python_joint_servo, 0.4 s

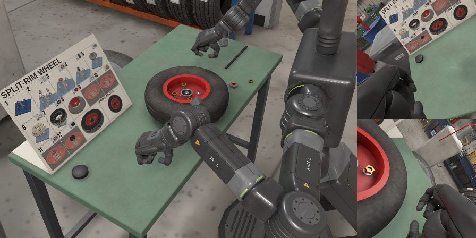R joints 128 45 -119 129 -115 75 -101, 438 -181 135, 3 -22 -97, 100 9 1, 10, tips 18 29 107, 18 65 108, 7 44 75, -10 40 66, -21 39 59. L joints 101 100 -79 125 82 -71 28, 372 421 169, 1 0 -100, -100 0 -1, 9, tips 18 -30 106, 18 -65 108, 6 -43 74, -10 -40 66, -22 -39 59. Torso joints 248. Base. Camera 42 1039 940, 29 -69 -66, -92 -39 0
right.servo_j([2.238, 0.777, -2.075, 2.260, -2.003, 1.313, -1.767])
right.gripper.move(0.010)
right.move_thumb(0.018, 0.029, 0.107)
right.move_index(0.018, 0.065, 0.108)
right.move_middle(0.007, 0.044, 0.075)
right.move_ring(-0.010, 0.040, 0.066)
right.move_little(-0.021, 0.039, 0.059)
left.servo_j([1.766, 1.740, -1.383, 2.190, 1.438, -1.244, 0.481])
left.gripper.move(0.009)
left.move_thumb(0.018, -0.030, 0.106)
left.move_index(0.018, -0.065, 0.108)
left.move_middle(0.006, -0.043, 0.074)
left.move_ring(-0.010, -0.040, 0.066)
left.move_little(-0.022, -0.039, 0.059)
torso.move(0.248)
base.move(0.000, 0.000, 0.000)

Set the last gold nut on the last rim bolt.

right.servo_j([2.222, 0.682, -2.101, 2.254, -1.945, 1.481, -1.443])
right.gripper.move(0.011)
right.move_thumb(0.018, 0.028, 0.107)
right.move_middle(0.006, 0.044, 0.075)
right.move_ring(-0.010, 0.041, 0.065)
left.gripper.move(0.010)
left.move_index(0.018, -0.064, 0.108)
